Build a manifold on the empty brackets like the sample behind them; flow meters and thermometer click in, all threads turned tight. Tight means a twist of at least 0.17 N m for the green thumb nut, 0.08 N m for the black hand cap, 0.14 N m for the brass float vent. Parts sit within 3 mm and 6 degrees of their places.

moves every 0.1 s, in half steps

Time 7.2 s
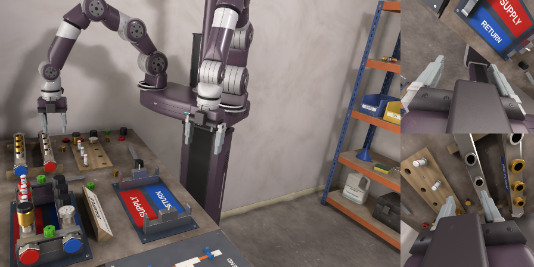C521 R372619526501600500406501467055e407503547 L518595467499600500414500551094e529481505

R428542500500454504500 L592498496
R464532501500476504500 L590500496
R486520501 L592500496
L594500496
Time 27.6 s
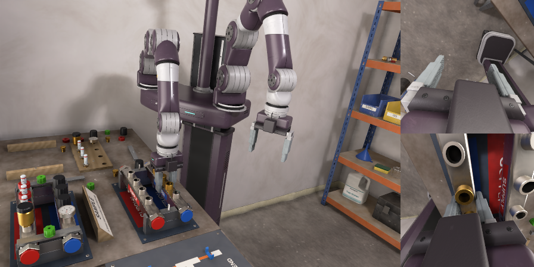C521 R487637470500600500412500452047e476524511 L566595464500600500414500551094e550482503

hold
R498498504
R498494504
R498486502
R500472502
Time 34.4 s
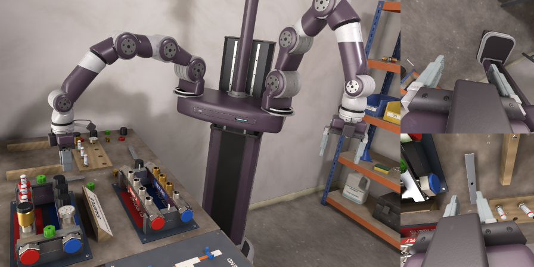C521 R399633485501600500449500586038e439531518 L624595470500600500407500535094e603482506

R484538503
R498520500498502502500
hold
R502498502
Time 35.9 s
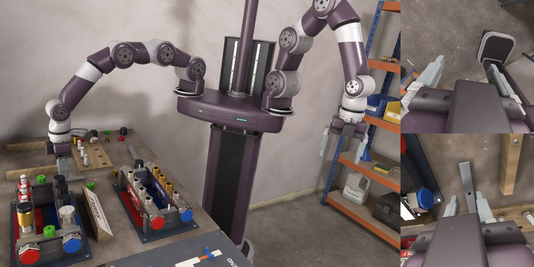C521 R397640486500600500451500587038e438538518 L625595470500600500407500535094e603482506

R499536510
R499530508
R500520504
R502510502
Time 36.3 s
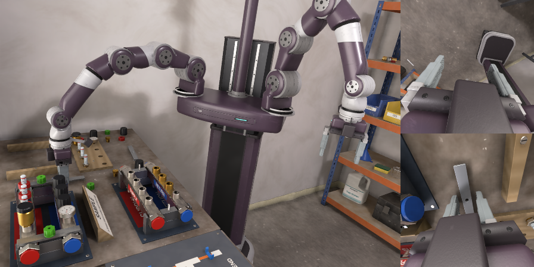C521 R396647487500600500451500587038e437543518 L624595470500600500407501535094e603482506

hold
hold
R500496500500500502462
hold
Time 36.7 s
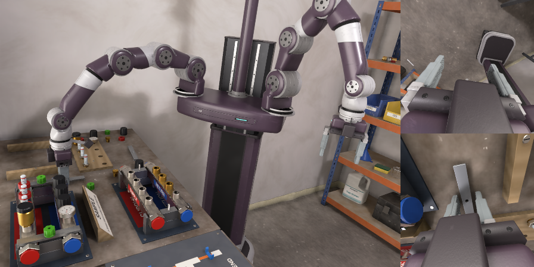C521 R396647487500600500451500587020e437543518 L624595470500600500407500535094e603482506

hold
hold
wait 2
R500484502
R500466502
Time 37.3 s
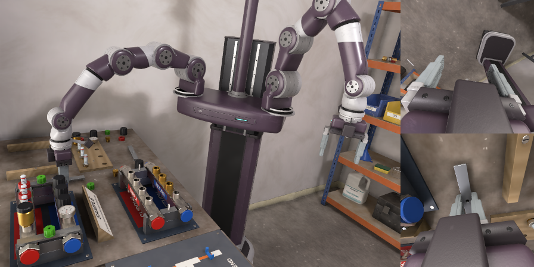C521 R396647487499600500451500587019e437542518 L624595470500600500407501535094e603482506

R502436502
R506410499
R519396492
R539396483
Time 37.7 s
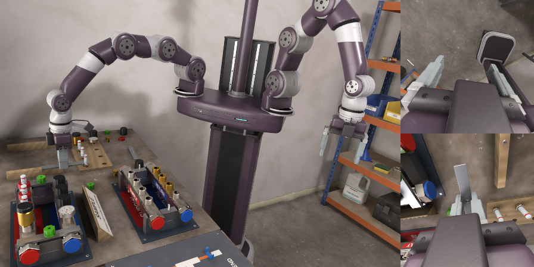C521 R398629487499600500451500587019e440528520 L624595470501600500406501535094e603482506

R567418468
R590450456
R602478449
R608496446
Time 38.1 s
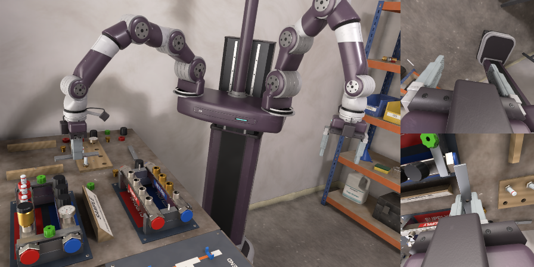C521 R415618477499600500451499587019e452515515 L625595470501600500406501535094e603482506

R608502446500500498500
R608504448
R610504446
R608506448
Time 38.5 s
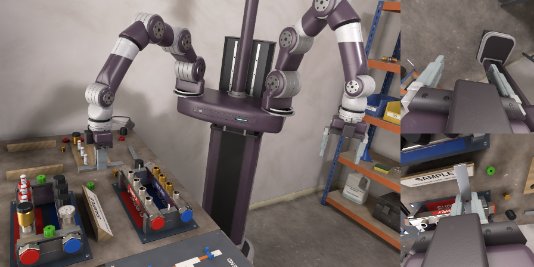C521 R438619465499600500451499587019e464513508 L625595470501600500407501535094e603482506

R610506446
R608504448
R608504448
R606506449
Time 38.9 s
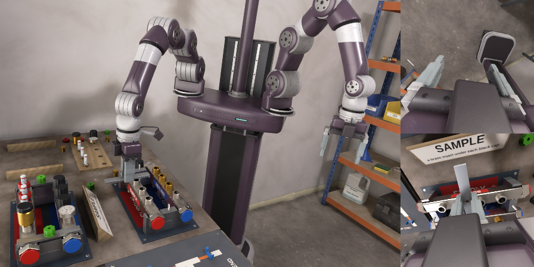C521 R462620453499600501451499587019e478515501 L625595470500600500407501535094e603482506

R608506446
R608506446
R600504451
R585504458
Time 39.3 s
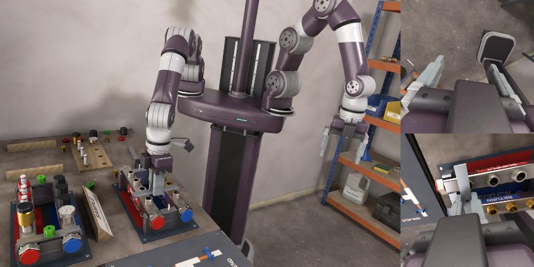C521 R484622441499600500451499587019e491521495 L625595470500600500407500535094e603482506

R558512475
R527518490
R508512497
R500502500
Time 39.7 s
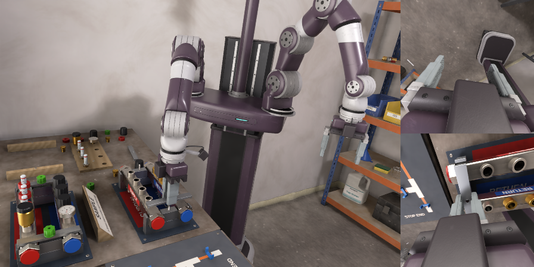C521 R492625437499600500451500587019e495526492 L625595470500600500407500535094e603482506

R498498502500500498500
R500498504
hold
hold
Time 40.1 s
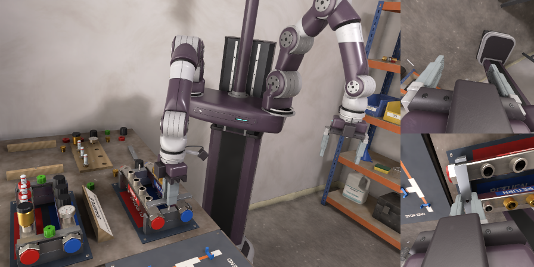C521 R493625437500600500451500587019e495526492 L625595470500600500407500535094e603482506

R498498502
R496498502
hold
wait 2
R498504502
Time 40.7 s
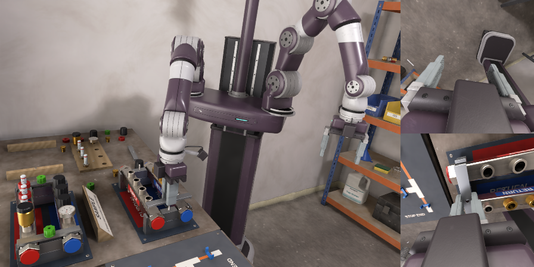C521 R492625437500600500451500587019e495526492 L625595470500600500407500535094e603482506

R498512502
R498518502
R498520502
R498518504
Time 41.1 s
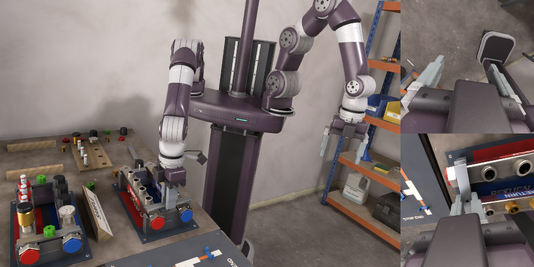C521 R492629437500600500451500587019e495529491 L625595470500600500407500535094e603482506

R498516504
hold
hold
hold
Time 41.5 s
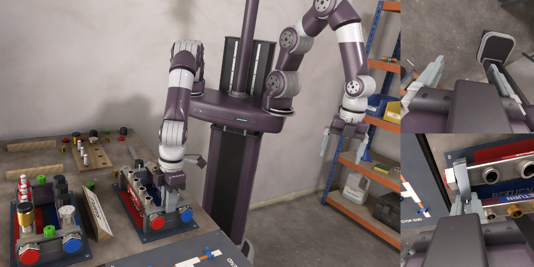C521 R492631437500600500451500587019e495531491 L625595470500600500407500535094e603482506

R500500504500500500512
hold
hold
hold
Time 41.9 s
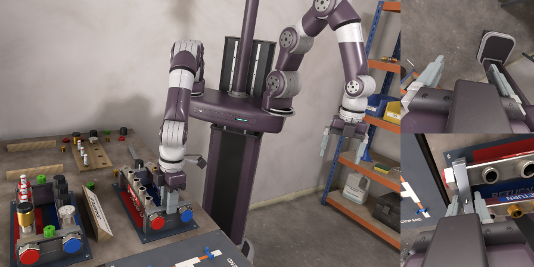C521 R492631437500600500451500587031e495531491 L625595470500600500407500535094e603482506

R498488502500500498500
R500472502500500496500
R495452514500506496500
R483432538500514498500
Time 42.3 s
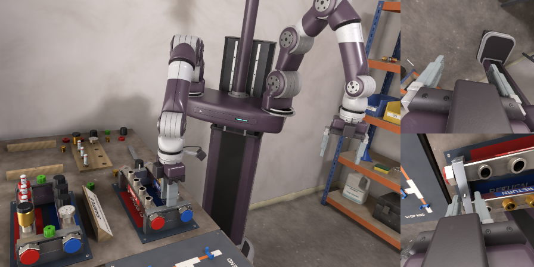C521 R491624439502600500454501589031e494526493 L625595470500600500407500535094e603482506

R470438567502526498500
R458470596502540500500
R450496615502546500500
R448508621502548500500
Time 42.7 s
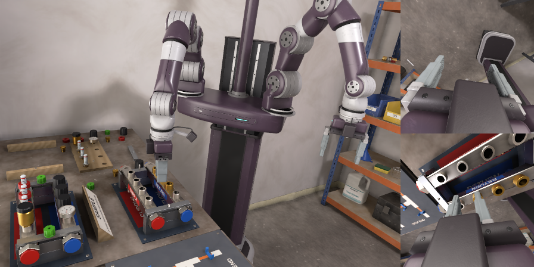C521 R483618460503600499482502598031e489509503 L625595470500600500407500535094e603482506

R448510619502548500500e465458539 Le500502500
R446512621502550500500
R446512621502550500503
R448512621502548500500
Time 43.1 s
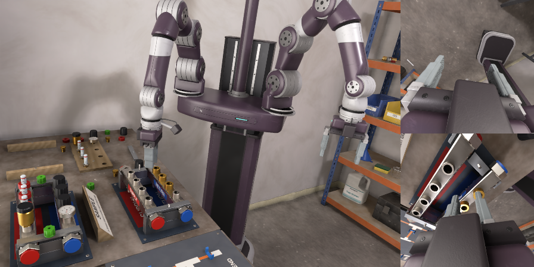C521 R472621486503600498519501598034e481501512 L625595470500600500407500535094e603482506

R449512623502548502500
R449512623502548502500
R448512621502548500500
R447512623502550500500
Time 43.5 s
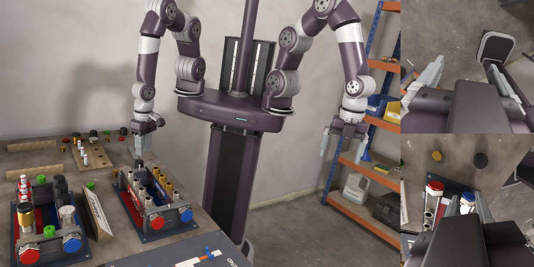C521 R461624511503600497553501585034e470499524 L625595470500600500407500535094e603482506

R447512625504550504500
R449514627509550507500
R451516625511548507500
R451518625507548505500
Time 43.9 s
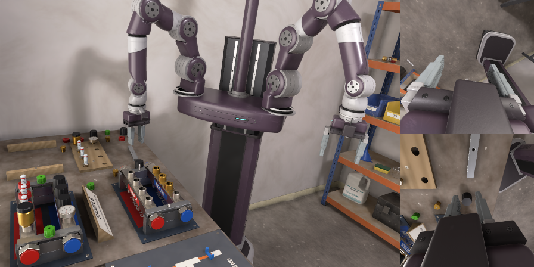C521 R449626538500600501580499560034e456499538 L625595470500600500407500535094e603482506

R458528612504544504500
R466546593502536502500
R480554564500526500500e444556547
R492548529498514500500
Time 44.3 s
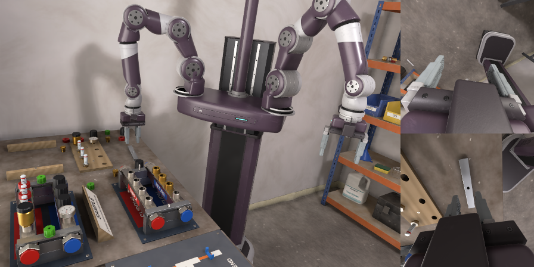C521 R443636555500600501592499540034e443508553 L625595471500600500406500535094e603482506

R499532506498504500500
R500514500
hold
hold
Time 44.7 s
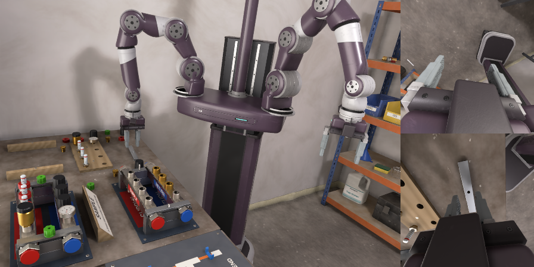C521 R443639555500600500592500539034e441512554 L625595470500600500407500535094e603482506

hold
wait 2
R502498500
hold
hold
